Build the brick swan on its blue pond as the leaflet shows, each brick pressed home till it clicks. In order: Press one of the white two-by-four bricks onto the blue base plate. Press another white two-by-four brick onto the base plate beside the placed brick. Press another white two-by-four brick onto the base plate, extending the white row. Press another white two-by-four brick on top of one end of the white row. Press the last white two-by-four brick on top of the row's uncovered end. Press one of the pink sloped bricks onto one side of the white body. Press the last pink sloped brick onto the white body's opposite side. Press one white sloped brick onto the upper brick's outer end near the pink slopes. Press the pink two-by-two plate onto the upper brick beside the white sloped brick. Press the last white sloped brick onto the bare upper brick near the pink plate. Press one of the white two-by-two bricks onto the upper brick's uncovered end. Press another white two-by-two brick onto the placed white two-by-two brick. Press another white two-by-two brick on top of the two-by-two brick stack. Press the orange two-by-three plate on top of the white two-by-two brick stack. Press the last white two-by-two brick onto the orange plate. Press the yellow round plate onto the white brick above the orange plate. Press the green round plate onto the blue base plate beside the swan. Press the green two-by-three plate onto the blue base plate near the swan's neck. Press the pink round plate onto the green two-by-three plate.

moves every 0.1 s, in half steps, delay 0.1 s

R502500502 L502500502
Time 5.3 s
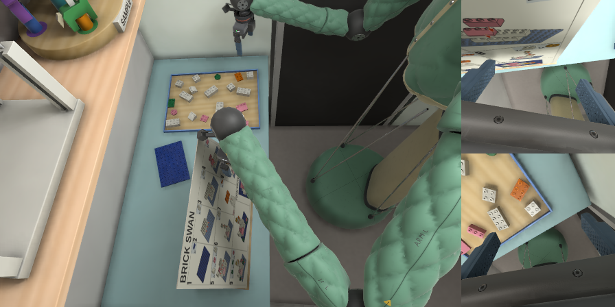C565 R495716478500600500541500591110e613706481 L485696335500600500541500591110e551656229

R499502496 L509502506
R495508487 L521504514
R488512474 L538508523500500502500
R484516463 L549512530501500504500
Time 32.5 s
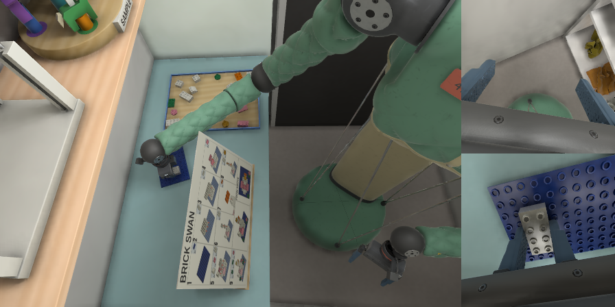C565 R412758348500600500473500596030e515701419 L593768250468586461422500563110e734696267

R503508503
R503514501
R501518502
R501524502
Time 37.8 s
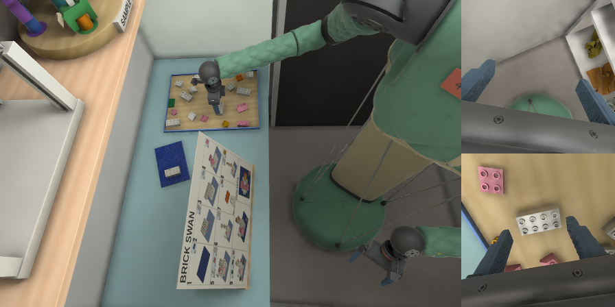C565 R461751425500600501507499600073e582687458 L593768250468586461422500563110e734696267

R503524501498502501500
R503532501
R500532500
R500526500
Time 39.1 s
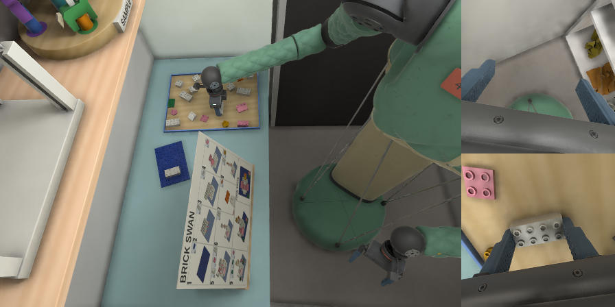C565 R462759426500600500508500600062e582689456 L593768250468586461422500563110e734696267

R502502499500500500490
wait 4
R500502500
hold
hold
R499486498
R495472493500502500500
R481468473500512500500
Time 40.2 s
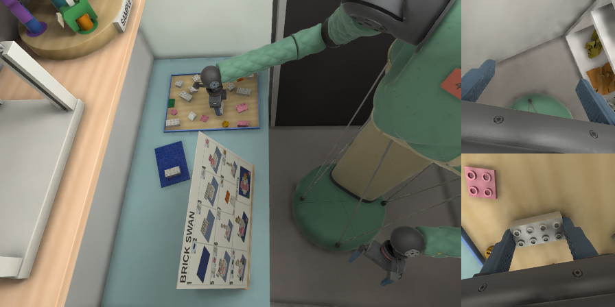C565 R461757426500600500508500600062e582688456 L593768250468586461422500563110e734696267

R463476450500526500500
R447484431502536499500
R438490419500542500500
R433492410500544500500
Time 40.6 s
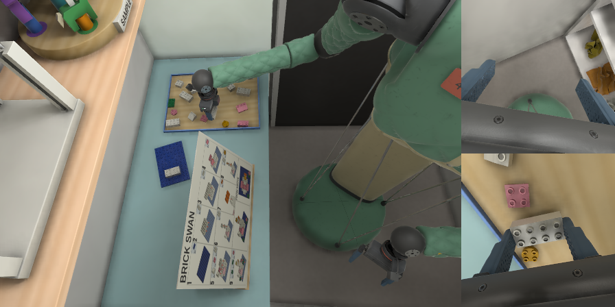C565 R453752414500600500528500596062e575694450 L593768250468586461422500563110e734696267

R434494410500544500500
R434496410500544500500
R436498414501544502500
R435498412501546502500
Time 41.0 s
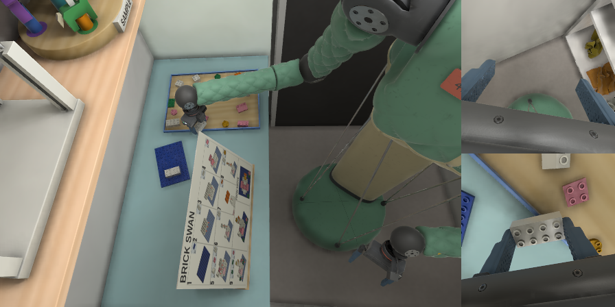C565 R439751396500600500557500582062e561706431 L593768250468586461422500563110e734696267

R435500412500546500500
R435502412500544500500
R436502414500544500500
R436502414501544502500
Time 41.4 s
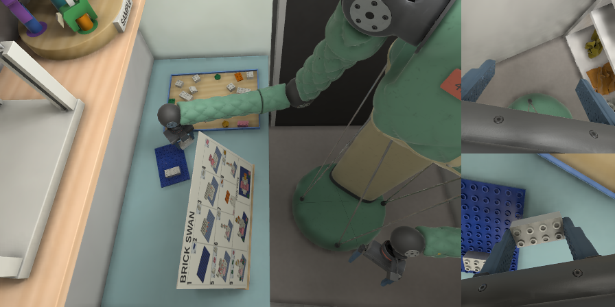C565 R425751377500600500581500559062e547714409 L593768250468586461422500563110e734696267

R436506414501544502500
R445510427501538502500e449504415
R458512441498530501500e461500434
R476518466498518501500
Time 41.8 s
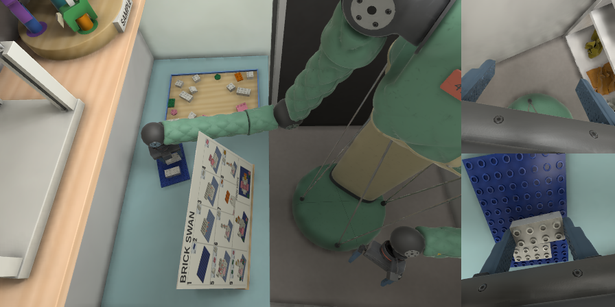C565 R412753360500600500595500532062e534717387 L593768250468586461422500563110e734696267

R489524483
R499518496501502502500
hold
hold
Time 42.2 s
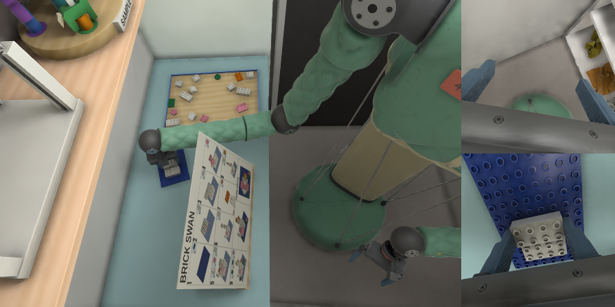C565 R409756357500600500596500526062e532717381 L593768250468586461422500563110e734696267

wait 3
R501498504
hold
R503500503
hold
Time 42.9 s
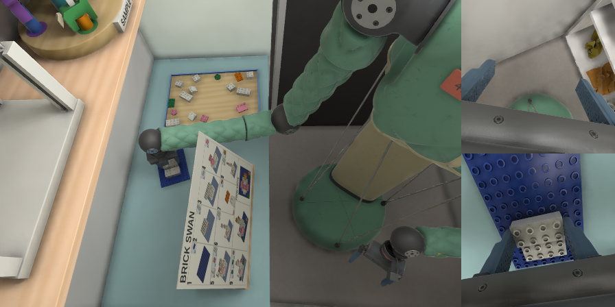C565 R409756357499600500596501527062e532717382 L593768250468586461422500563110e734696267

hold
R503506497
R503510492
R503510492
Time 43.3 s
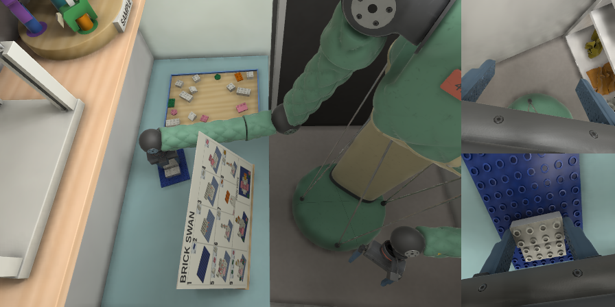C565 R410756357499600500596501527062e532717382 L593768250468586461422500563110e734696267

R503506497
R503506501
R503506501
R501510502
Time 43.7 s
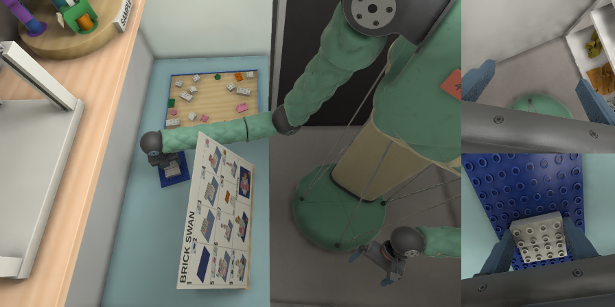C565 R410758356499600500596501527062e533717381 L593768250468586461422500563110e734696267

R501514502
R501520502
R503524501
R503530501
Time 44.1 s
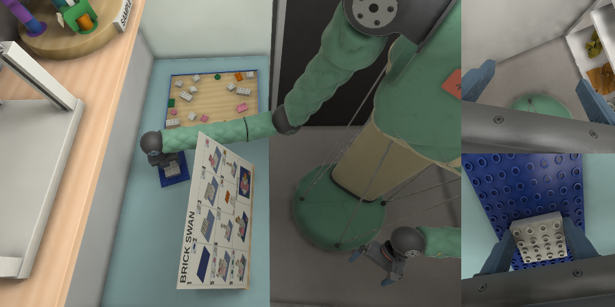C565 R410758356499600500596501527062e532717381 L593768250468586461422499563110e734696267

R503534501
hold
hold
R503518503
R503508503
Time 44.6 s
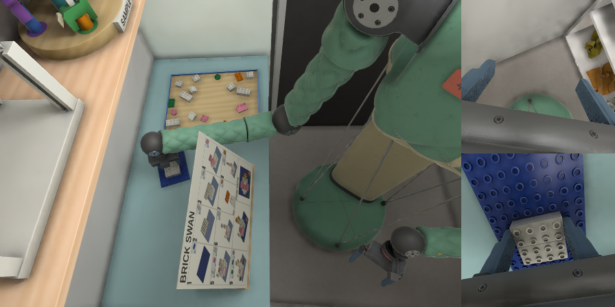C565 R410759356499600500596501527062e532717381 L594768250468586461422499563110e734696267

R503502503
R503496501
R503494501
hold
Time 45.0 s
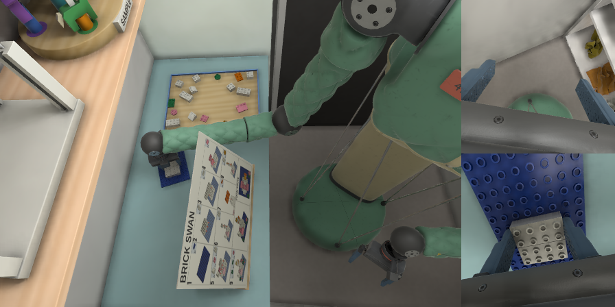C565 R410759356499600500596501527062e533717381 L593768250468586461422500563110e734696267

hold
hold
R501504502
R501508502500500500510
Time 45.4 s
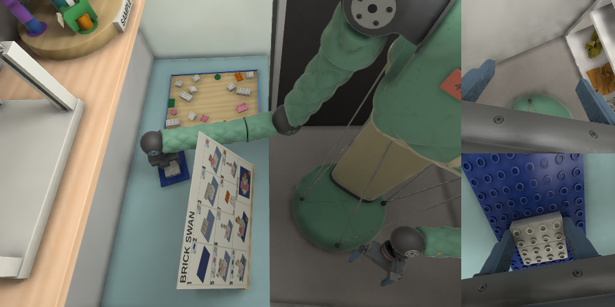C565 R410758356499600500596501527062e533717381 L593768250468586461422500563110e734696267

hold
R502504499
hold
R503500501
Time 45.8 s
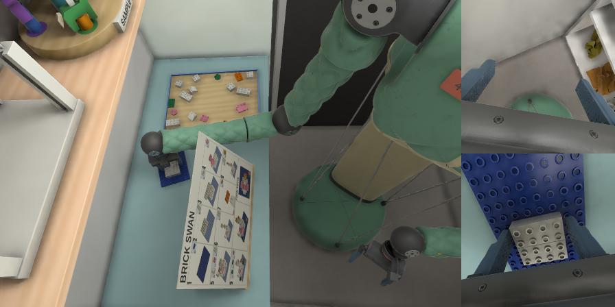C565 R410759356500600500596500527072e533717381 L593768250468586461422500563110e734696267

R501484502
R504468505
R516458518500504500500
R531458535500506500500e524502523
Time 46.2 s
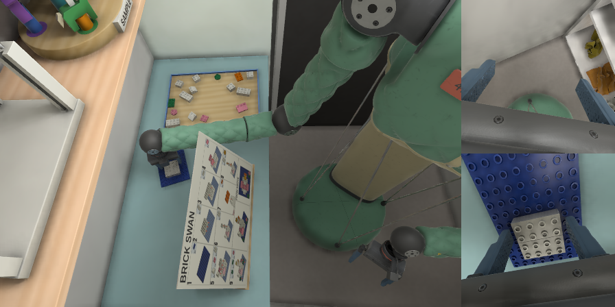C565 R411755357499600500596501526072e532717381 L593768250468586461422500563110e734696267

R552468557500510500500e546506534
R566478575500512500500
R575488582499514498500
R576490584499514498500
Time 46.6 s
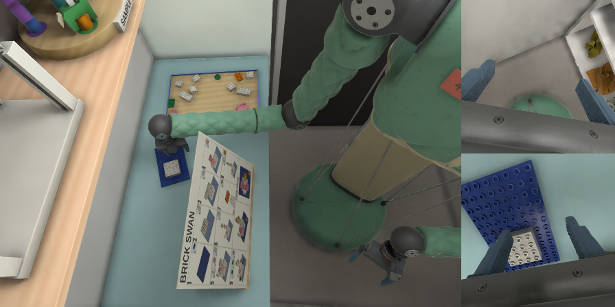C565 R422748370499600500598501519072e542718387 L593768250468586461422500563110e734696267

R573492583500514500500
R574494585500514500500e573500533
R576496584500514500500e573498533
R574494585500514500500e573496532
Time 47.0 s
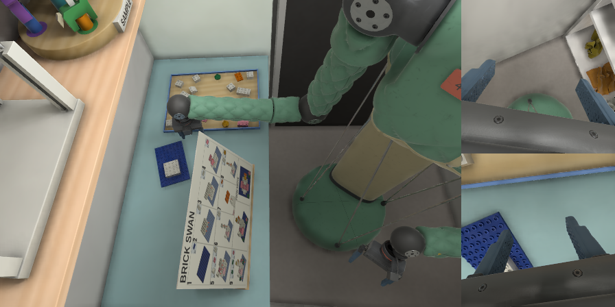C565 R437746387500600499600501509072e558719393 L593768250468586461422499563110e734696267

R574496585502514499500
R573496583502514499500
R577498586499514498500
R574498585499514498500e569488522
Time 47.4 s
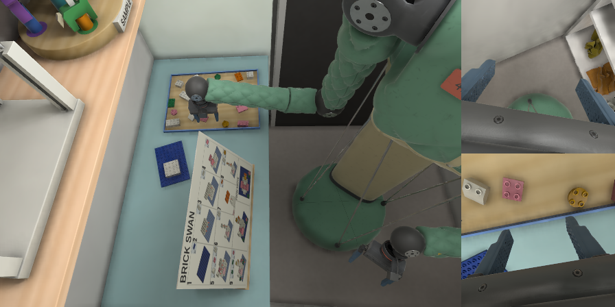C565 R453745405499600500600501498072e573718398 L593768250468586461422499563110e734696267

R573498583500514500500e567486523
R574498585502514499500e567484519
R577500586500514500500e566484515
R575502587500514500500e563482514
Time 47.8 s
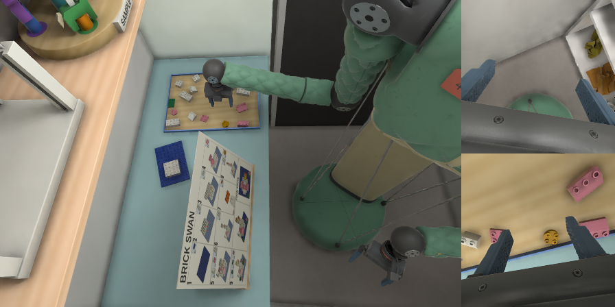C565 R469744423500600500599500488072e588715403 L593768250468586461422499563110e734696267

R574504585500514500500e560482515
R573504581502514499500
R563506572502512499500e554478524
R554510560500510500500e554466550
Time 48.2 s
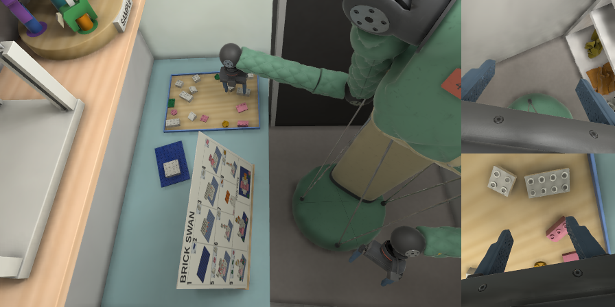C565 R484744440500600500598500478072e601712405 L593768250468586461422499563110e734696267

R535514540500508500500e543468554
R521516526e528476538
R508512510e512488519
hold
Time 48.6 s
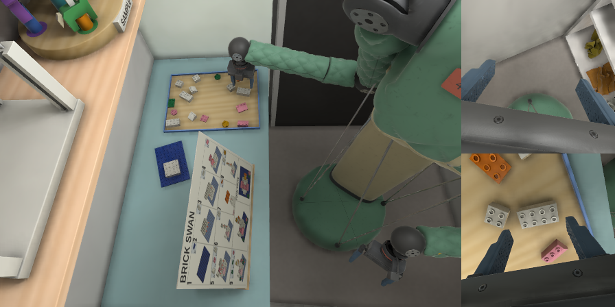C565 R490747448500600500596500474072e610706414 L594768250468586461422499563110e734696267

R499504498
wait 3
R497502499
R497504499
hold
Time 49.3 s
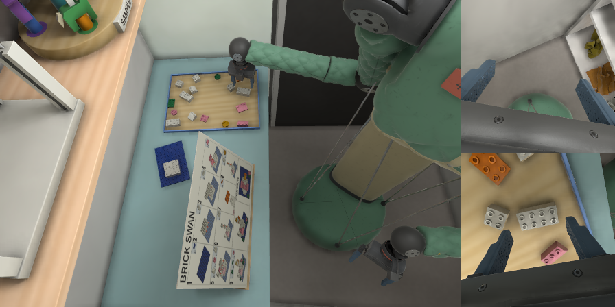C565 R490747447500600500596500474072e611705415 L593768250468586461422499563110e734696267

hold
hold
R500514500
R500528500e507490517
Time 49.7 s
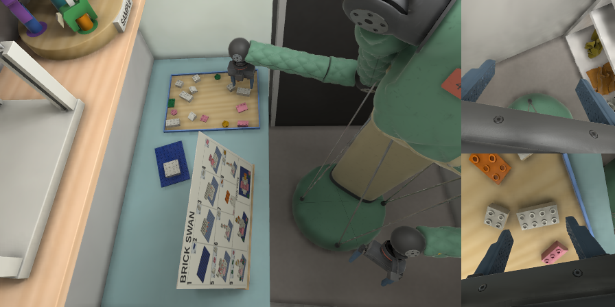C565 R490747447500600500596500474072e610705415 L593768250468586461422499563110e734696267

R500544500e511482534
R503548501499502498500e508486525
R502544499
R499532498
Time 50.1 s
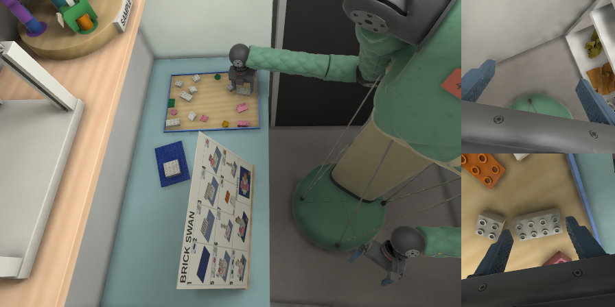C565 R490756447501600500596499473072e612703419 L593768250468586461422499563110e734696267

R500518500
hold
hold
R500502500501500502460
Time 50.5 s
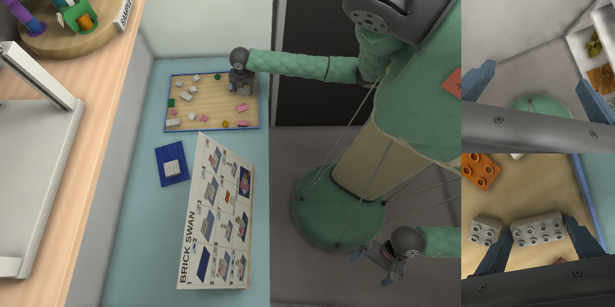C565 R490759447501600500596499473072e612703418 L593768250468586461422499563110e734696267

R500502500501500502460
R500502500500500500460
R500502500500500500460
R500502500500500500490
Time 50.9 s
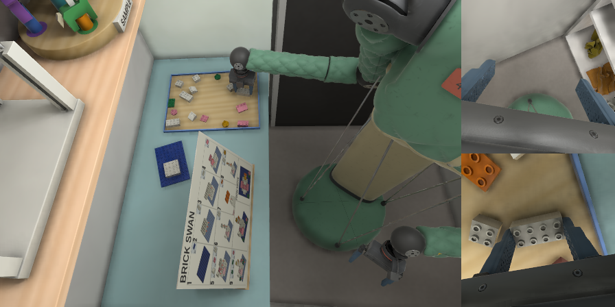C565 R490759447500600500596500473062e612703418 L593768250468586461422499563110e734696267

R500502500500500500490
R500502500500500500490
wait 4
R500486500
R497470497500498500500
R482464481500496500500
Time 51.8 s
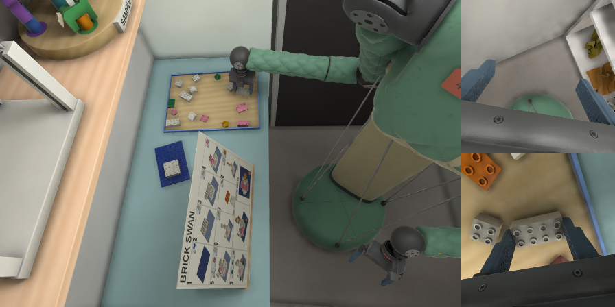C565 R490757447500600500596500473062e612703418 L593768250468586461422499563110e734696267

R464468463499494498500
R443474443499490498500
R430482431500486500500e438518505
R426490426500486500500e434520502
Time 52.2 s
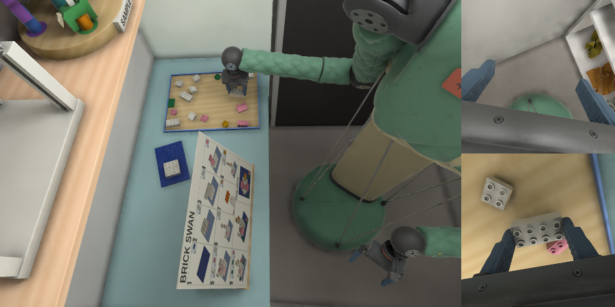C565 R482750438500600500598500479062e606705419 L593768250468586461422499563110e734696267

R422494421498486501500e426522499
R422498423498486501500
R423498425500486500500
R422500423500486500500
